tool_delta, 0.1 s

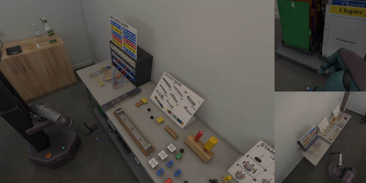R -490 1523 950, -42 79 44, 72 0 70, 14, tips 15 26 125, 15 67 126, 6 43 74, -10 40 66, -21 39 59. Base. Camera 1842, 2 70 71, 100 -2 0

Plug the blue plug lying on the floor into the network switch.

R485500521500500500499t500500500i500500500m500500500r500500500l501500500 B500500500
